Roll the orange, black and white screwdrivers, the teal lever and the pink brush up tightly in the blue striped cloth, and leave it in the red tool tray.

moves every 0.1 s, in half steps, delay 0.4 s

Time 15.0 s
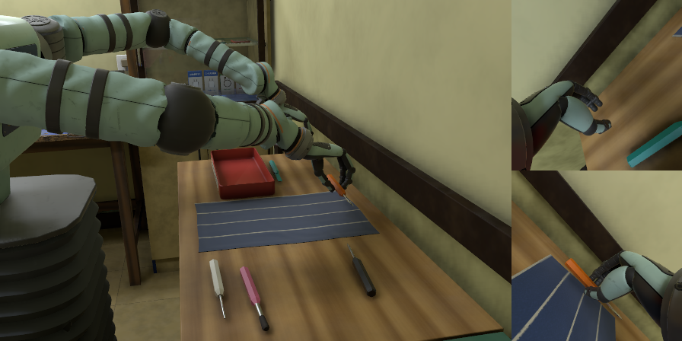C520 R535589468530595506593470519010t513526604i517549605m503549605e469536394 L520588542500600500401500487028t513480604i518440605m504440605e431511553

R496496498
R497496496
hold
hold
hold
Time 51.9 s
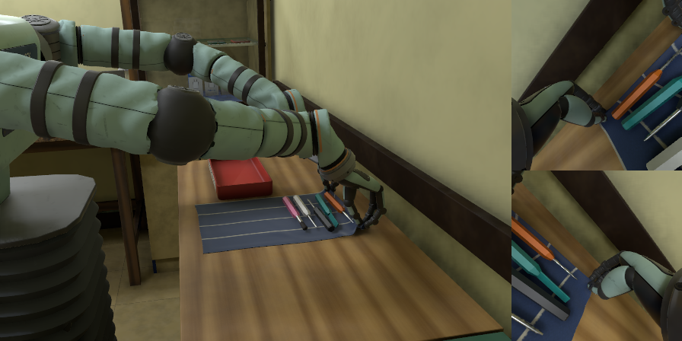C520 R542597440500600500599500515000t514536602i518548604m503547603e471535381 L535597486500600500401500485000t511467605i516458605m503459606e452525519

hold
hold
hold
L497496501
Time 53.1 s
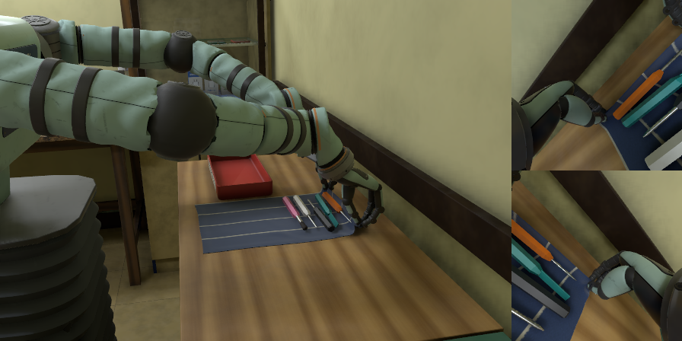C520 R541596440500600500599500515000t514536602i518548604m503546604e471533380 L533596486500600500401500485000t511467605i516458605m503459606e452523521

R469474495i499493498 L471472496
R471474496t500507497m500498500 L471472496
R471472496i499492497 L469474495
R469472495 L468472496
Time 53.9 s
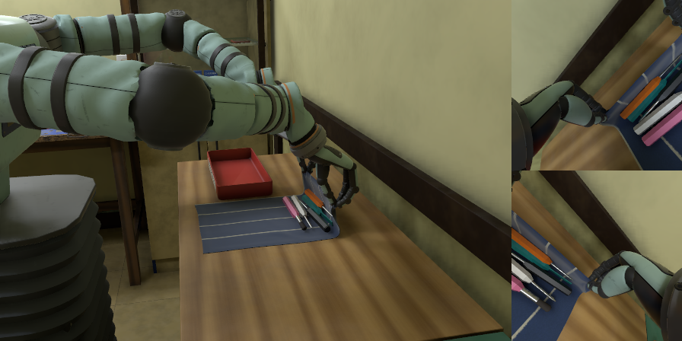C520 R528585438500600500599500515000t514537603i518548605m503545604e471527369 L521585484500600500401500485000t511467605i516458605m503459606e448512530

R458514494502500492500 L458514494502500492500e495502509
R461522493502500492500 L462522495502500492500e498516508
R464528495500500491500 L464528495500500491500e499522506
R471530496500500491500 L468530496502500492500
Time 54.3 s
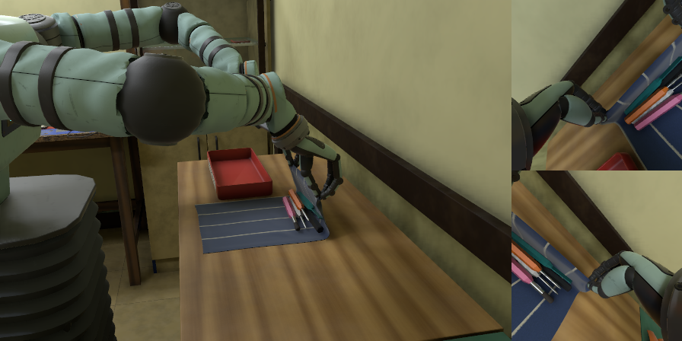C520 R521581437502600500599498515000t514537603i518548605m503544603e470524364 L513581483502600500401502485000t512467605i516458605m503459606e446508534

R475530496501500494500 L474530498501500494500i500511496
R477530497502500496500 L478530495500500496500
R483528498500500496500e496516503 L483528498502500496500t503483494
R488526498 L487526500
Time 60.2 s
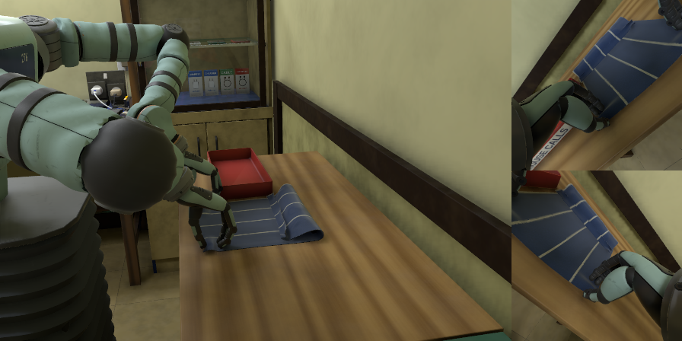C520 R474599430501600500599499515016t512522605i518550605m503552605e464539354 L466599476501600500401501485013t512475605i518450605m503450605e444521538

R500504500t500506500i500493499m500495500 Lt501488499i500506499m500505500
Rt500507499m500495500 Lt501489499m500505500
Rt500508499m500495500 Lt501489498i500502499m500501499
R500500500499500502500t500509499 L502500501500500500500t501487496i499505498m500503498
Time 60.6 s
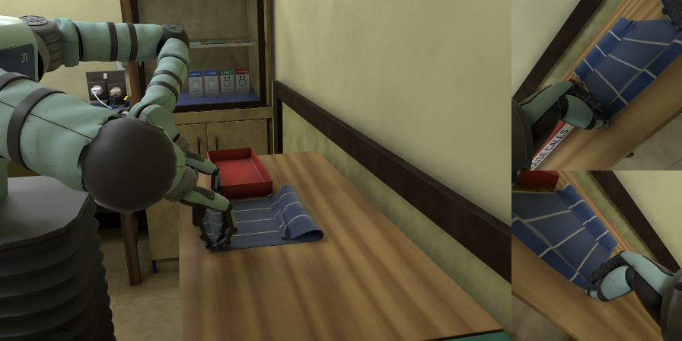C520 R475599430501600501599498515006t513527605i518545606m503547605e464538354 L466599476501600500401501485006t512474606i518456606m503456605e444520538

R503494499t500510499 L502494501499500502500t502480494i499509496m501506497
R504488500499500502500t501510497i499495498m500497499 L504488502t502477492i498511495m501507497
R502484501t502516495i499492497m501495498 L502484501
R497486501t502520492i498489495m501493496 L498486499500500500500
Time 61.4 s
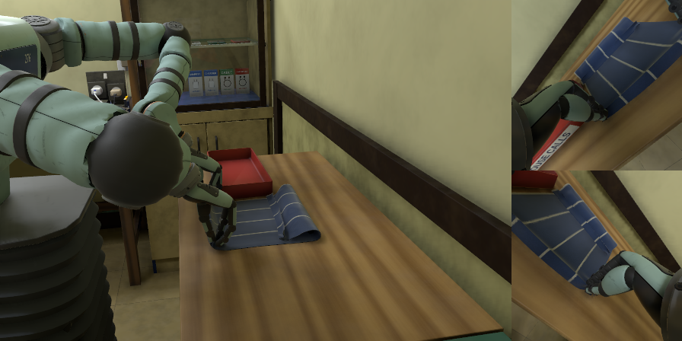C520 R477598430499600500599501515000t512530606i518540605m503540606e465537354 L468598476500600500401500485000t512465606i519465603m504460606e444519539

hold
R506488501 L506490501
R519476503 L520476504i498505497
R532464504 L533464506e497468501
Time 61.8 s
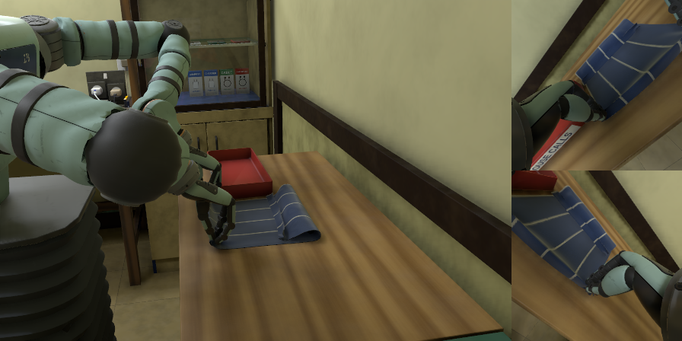C520 R476597430500600500599500515000t512531605i520538604m503539606e465536354 L467597476500600500401500485000t510464605i516463603m504460606e444518539

R542454506 L541454508e495458504
R545448508 L544448507i497505498
R545448508 L544448507
R544448507 L545448508t502487495
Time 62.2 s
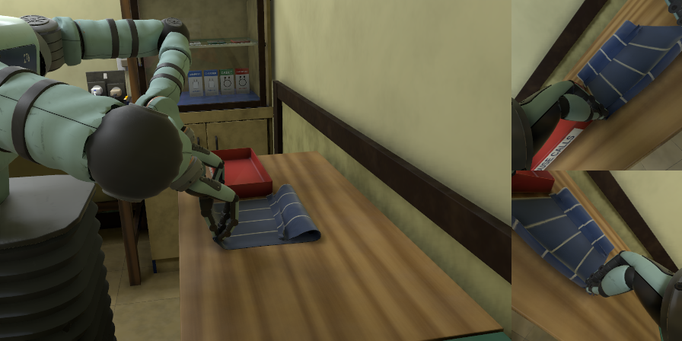C520 R478595430500600500599500515000t512531605i520538604m503539606e465535354 L470595476500600500401500485000t511461605i520465603m504459607e443516539

R544448507 L545448508t501504500i498495501m500499499
R546448507501500498500 L546450507
R550452509 L548452508i498496501m500499499
R554460509 L554460509t502500500i499500500m500501499
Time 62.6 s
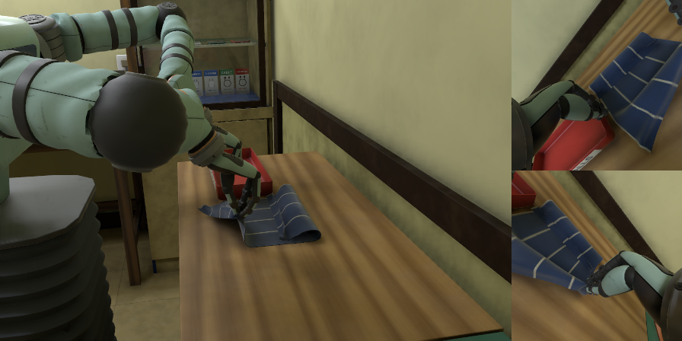C520 R489584432500600500599501515000t512531605i520538604m503539606e467527355 L480584478500600500401500485000t512459604i520463604m504460606e442507540

R559470509 L559470509t502499500m500502499
R562482511 L562482511t502499500
R565494510e508500527 L564494512t501501500i501499501m500501500
R562508511 L562508511
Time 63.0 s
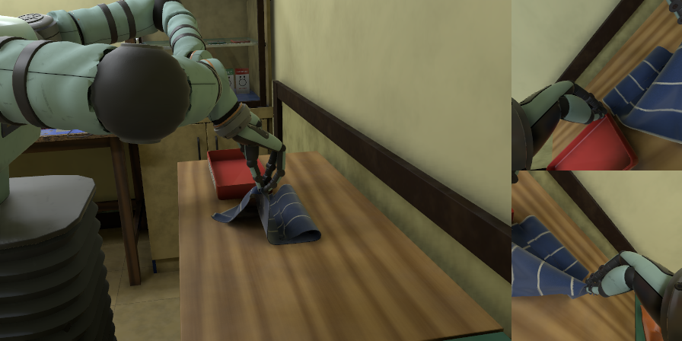C520 R500574434500600500599500515000t512531605i520538604m503539606e468521356 L491574480500600500401500485000t511460603i518460604m503457606e441501541

R559520509 L559522509
R553532508 L553532508t500504500i501497501m499500499
R546540507 L545538508e519534474
R537544506 L537542506t500502500i501498501
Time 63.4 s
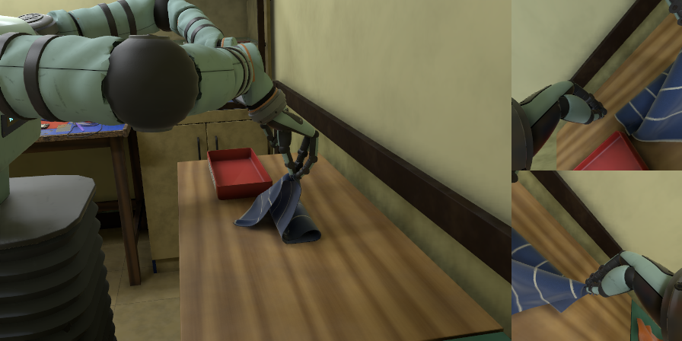C520 R514570436499600500599501515000t512531605i520538604m503539606e470519360 L505570482499600500401499485000t511460603i518460605m503457606e442502538

R527546505 L528548506t500500499i501499500m500501500
R520548504 L520548504
R515546501 L514546503
R511542501 L511544501
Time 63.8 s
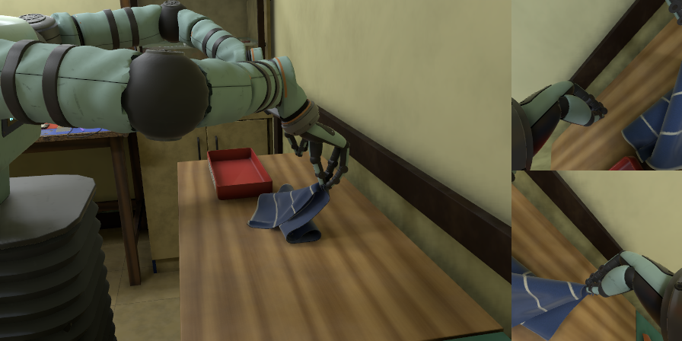C520 R527577438499600500599501515000t512531605i520538604m503539606e471524367 L518577484499600499401499485000t510461602i519460605m502457606e446508533

R506540501 L507540499t500500501
R503536499 L504534502
R500530500 L500532500
R500520500 L498520499
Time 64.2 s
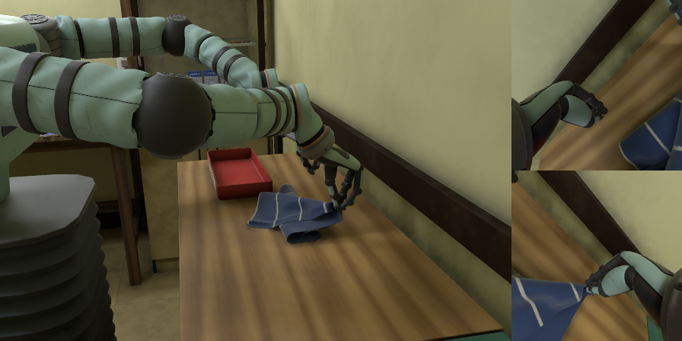C520 R533588439500600500599500515000t512531605i520538604m503539606e471531372 L524588485500600500401499485000t511461602i520460605m502458606e449516529

L497506501
R497498501m501494497
hold
hold
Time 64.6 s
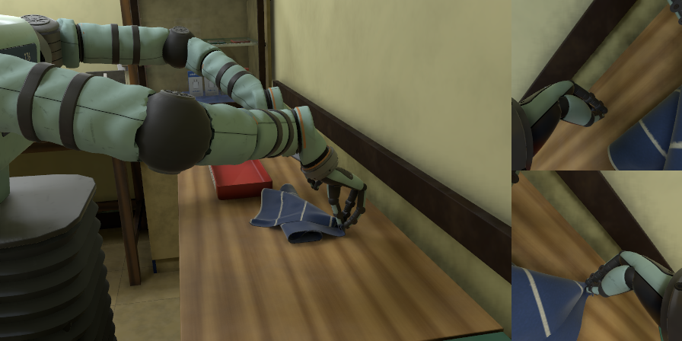C520 R534596439500600500599500515000t512531605i520538604m503539606e470536374 L525596485500600500401500485000t511461602i520459605m502457606e449523526

L496494498
L494476499t500503500i500499501m500499500
L488458496t500511501i500491502m500492501e501472507
L471456487t499519501i501485502m500486500e499466511
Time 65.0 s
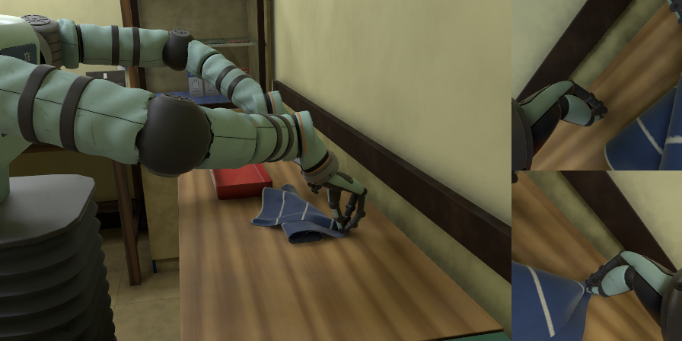C520 R534598439500600500599500515000t512531605i520538604m504539606e470536375 L525598485500600500401500485000t511460602i520459605m502457606e449523526

L453458477t500518501i501485501m500486500
L440468468i500489499m501490499
L430480458t501505501i499494499
L430488453500496500500i498498499
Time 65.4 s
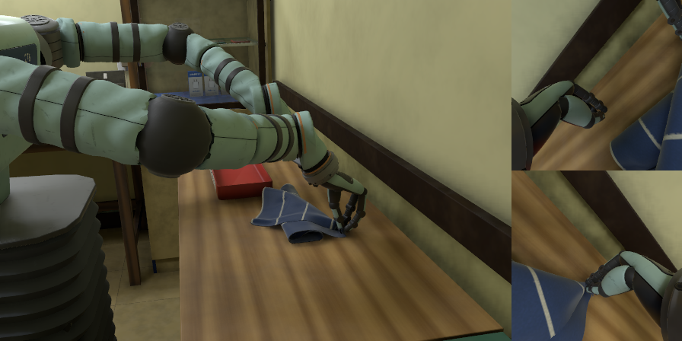C520 R534598439500600500599500515000t512531605i520538604m504539606e470537375 L524592484500600500401500485000t511466603i520454606m502453606e449520528

L434494449500490500500t501500501
L442502444502484501500e518494458
L451508440502478501500i499500500e522498442
L456510438500476500500t501499500i499500500m500501500e522506433
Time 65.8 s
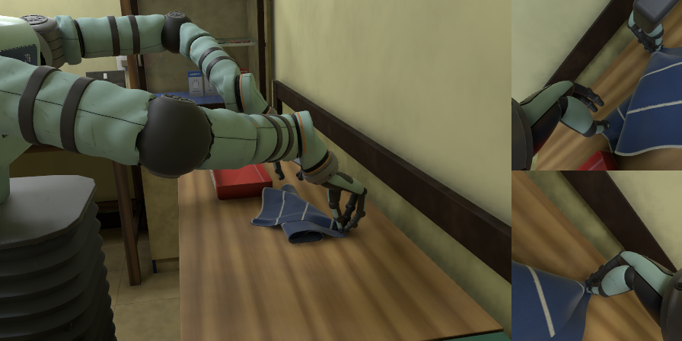C520 R534598439500600500599500515000t512531605i520538604m504539606e470537374 L510586477501600500401501484027t511481604i520441606m503441605e448514531

L461514441501478498500
L475524448500484500500
L492532460500492500500t501500500
L500532475
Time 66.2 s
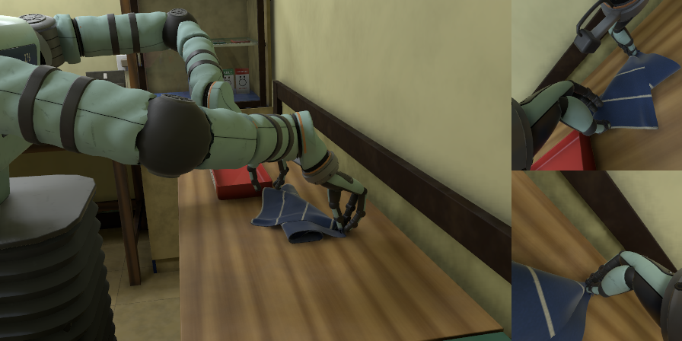C520 R534598439500600500599500515000t512531605i520538604m504539606e470537375 L498588464501600500404501471027t511480605i519441606m503441605e451512523

L502530488
L503524495
L500520500
L499510502
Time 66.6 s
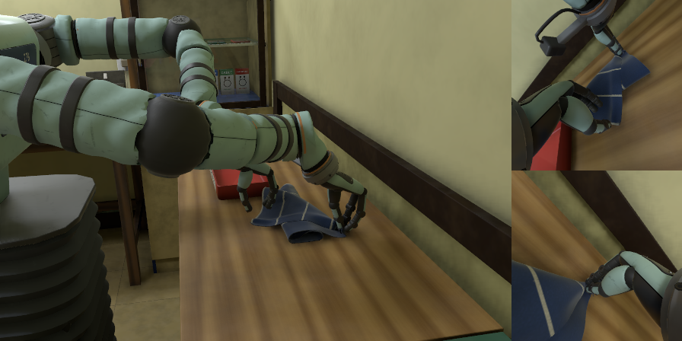C520 R534598439500600500599500515000t512531605i520538604m504539606e470536375 L494594454501600501408502461026t512480605i518441606m503442605e454516510

L497504501
hold
hold
hold
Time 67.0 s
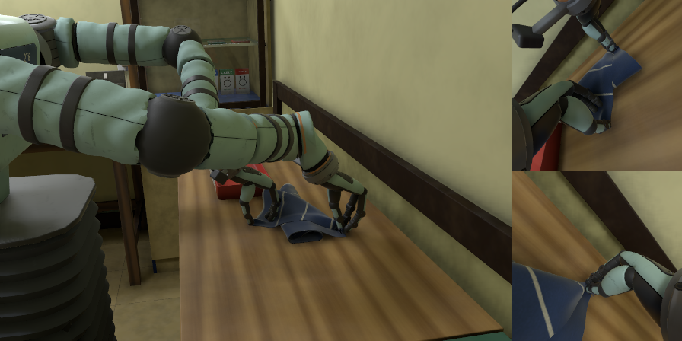C520 R534597439500600500599500515000t512531605i520538604m504539606e470536375 L495599452502600501408502461027t513480604i518441606m503442605e454521507

Lt500495500i500506500m500505500
hold
Li500506500m500505500
Lt501495500i500507500m500505500
Li500507500m500505500
Lt501495500i500507499m500505500
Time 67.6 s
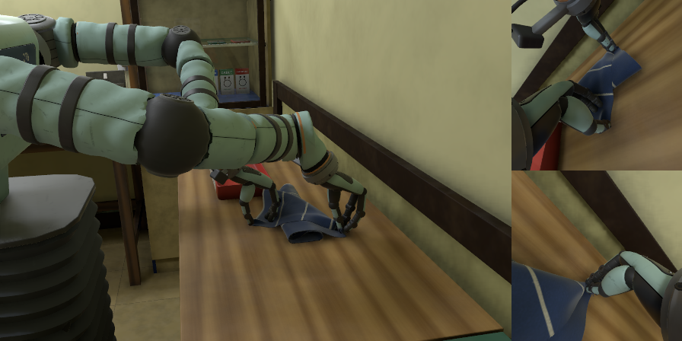C520 R534598439500600500599500515000t512531605i520538604m504539606e470537375 L495599452502600501408502461025t512480604i518442606m503443605e454521507

Lt500495500i500508499m500506500
Lt500495500i500507499m500506500
Lt500495500i500506500m500506500
Lt500494500i500505499m500506500
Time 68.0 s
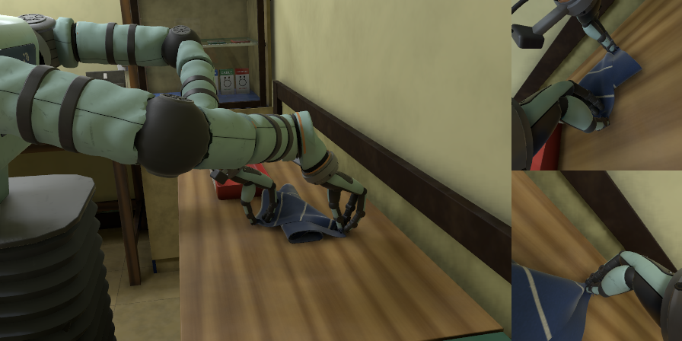C520 R534598439500600500599500515000t512531605i520538604m504539606e470537375 L495599452502600501408502461013t512475605i518449606m503449605e454521507

Lt501494500i500505499m500506500
Lt501493500
Lm501501499
Lt501490497i499504498m501504498
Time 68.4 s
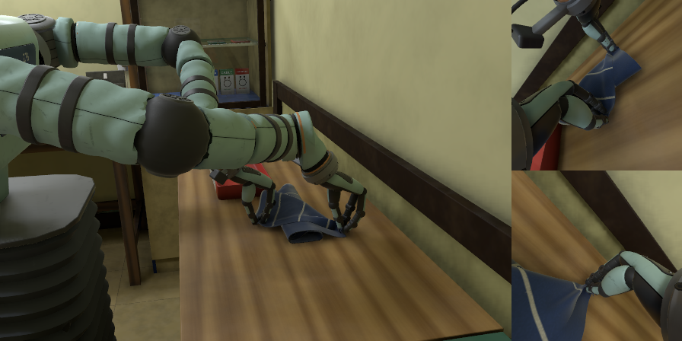C520 R534597439500600500599500515000t512531605i520538604m504539606e470537375 L495599452502600501408502461002t512471605i518457606m503456606e454521507

Lt502485494i498507496m501506497
Lt502482493i498509496m501507497
hold
hold
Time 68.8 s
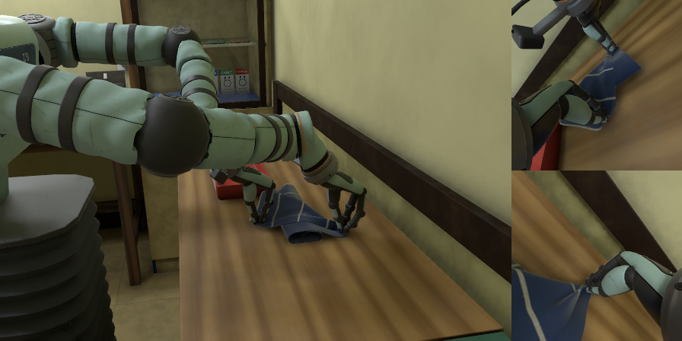C520 R534598439500600500599500515000t512531605i520538604m504539606e470537375 L495599452502600501408502461000t512469606i518461604m503460606e454521507

hold
hold
hold
hold
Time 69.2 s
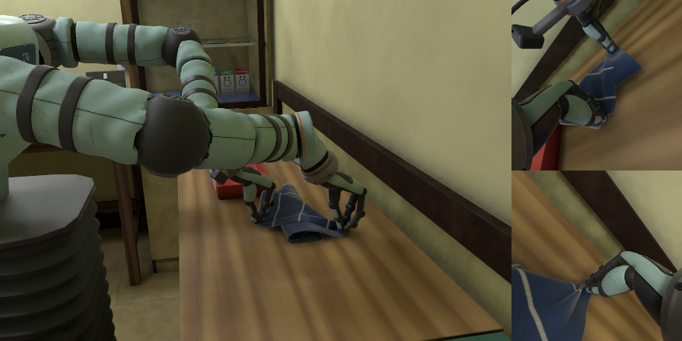C520 R534598439500600500599500515000t512531605i520538604m504539606e470537375 L495599452502600501408502461000t513468605i517462604m504461606e454521507

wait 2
L498500504
L498492504499500502500
L498484504
L498478504499500502500
R496496500 L496482503
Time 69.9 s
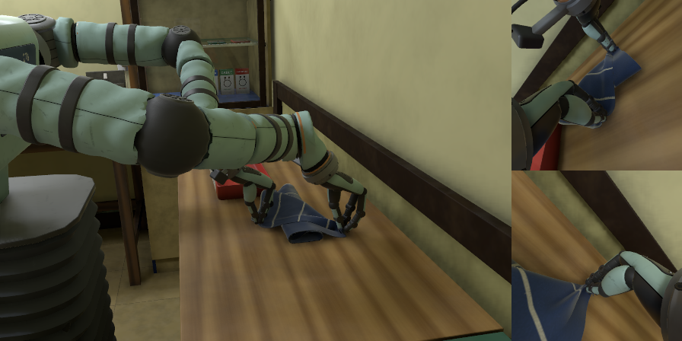C520 R534598439500600500599500515000t512531605i520538604m504539606e470537375 L495599452502600501408502461000t511466605i517463604m505463605e454521507

hold
L497496501
hold
Lt501497499i500496501m499496500
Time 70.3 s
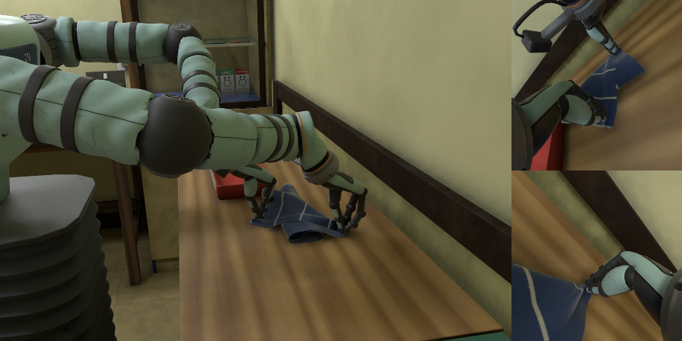C520 R534598439500600500599500515000t512531605i520538604m504539606e470536375 L495596453500600500408500461000t511466605i517462604m505463605e454519508

hold
Lt501496499i500498501
Lt501495499
hold
L496488503m500501500
L496472507500502500500t501497499m500501500
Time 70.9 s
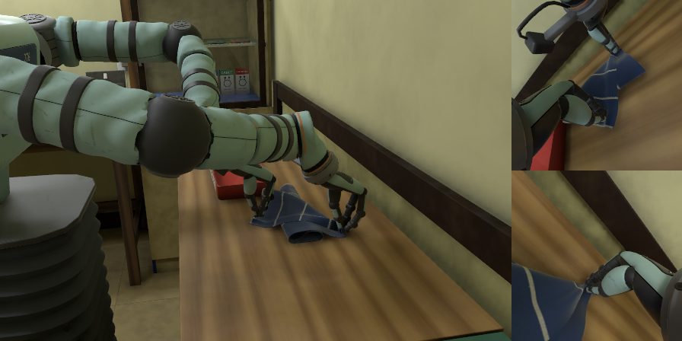C520 R534598439500600500599500515000t512531605i520538604m504539606e470536375 L495596453500600500408500461000t511467605i517461604m504460605e454519508

L498458512500506500500
L502452517500508500500i501500500
L509450521500510500500
L519448524500512500500
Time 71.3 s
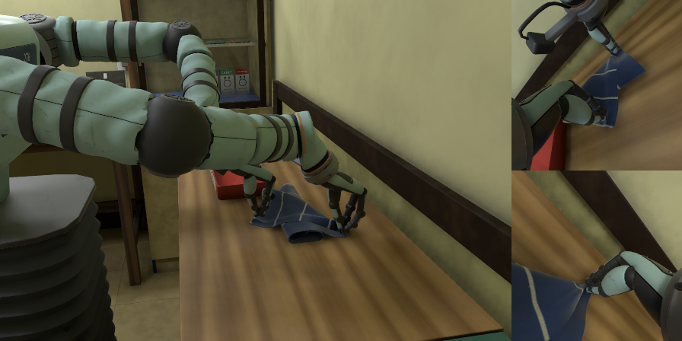C520 R534598439500600500599500515000t512531605i520538604m504539606e470536375 L495595453500600500408500461000t511466605i518459605m504458605e454518509

L528452528500512500500
L533458531500514500500t501498499i499500500
L537466533500514500500
L540474535500514500500t501497499
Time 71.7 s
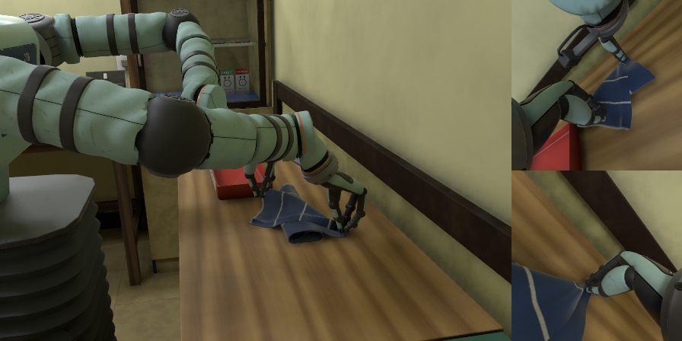C520 R534598439500600500599500515000t512531605i520538604m504539606e470536375 L496586457500600500406500467000t511466605i518459605m504459605e453512515

L544484537500512500500t501495498i500501499e493502521
L546494538500508500500e494506515
L546502538500506500500t501494498i500502499m500501499
L544508537t501495499
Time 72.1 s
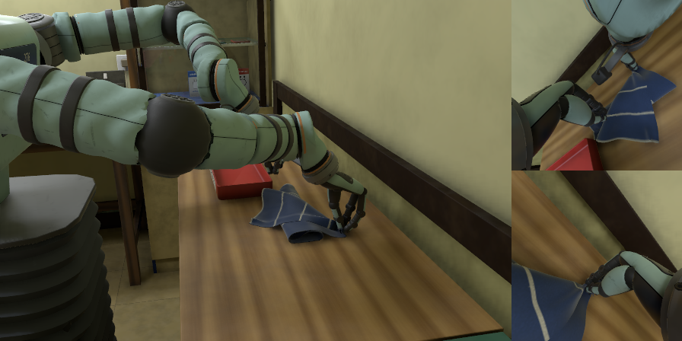C520 R534598439500600500599500515000t512531605i520538604m504539606e470536375 L504577463500600500403500477000t512466605i518459605m504459605e451508522

L538518536
L533524531499500497500
L526532528
L521536525
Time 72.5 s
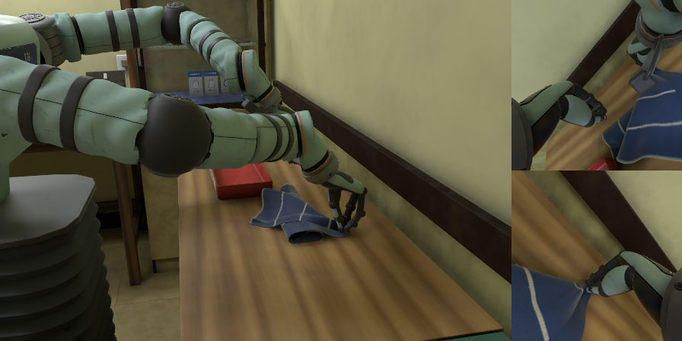C520 R534597439500600500599500515000t512531605i520538604m504539606e470536375 L514576472499600500401499484000t512465604i518458605m504459605e449509527

L515536519
L509536516
L507536513
L504534509
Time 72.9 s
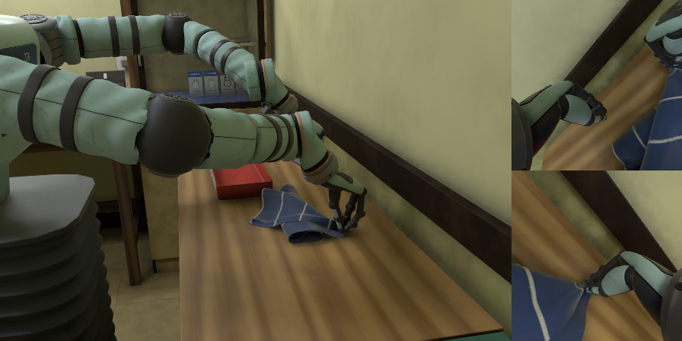C520 R534598439500600500599500515000t512531605i520538604m504539606e470536375 L523582479500600499401499485000t512465605i518458605m504459605e449515527

L501530507i500502499
L498530504
L499520502
hold
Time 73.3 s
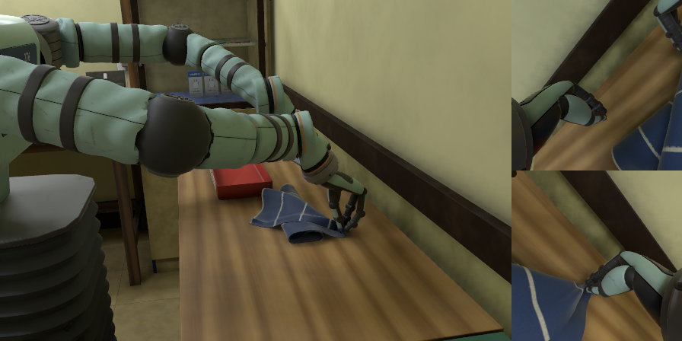C520 R534598439500600500599500515000t512531605i520538604m504539606e470536375 L526591483500600499401500485000t512465605i518458605m504459605e449521527

L497498501
hold
hold
hold
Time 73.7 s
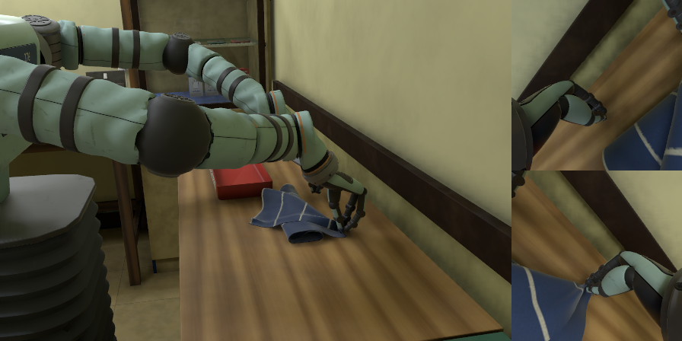C520 R534598439500600500599500515000t512531605i520538604m504539606e470536375 L526597484500600500401500485000t512465605i518458605m504459605e449526525

R497498501500492500500 L492476498t501498499i500500501m500499500e502484501
R497498501500482500500 L484458496t501505500i500493502m500493501e502470508
R496496498500476500500 L468454488500494500500t500513500i501486501m500483502
R497496496500470500500 L451458476500488500500t500515500i500484501m500488500
R498496499500468500500 L438468467500486500500i499487500m500490499
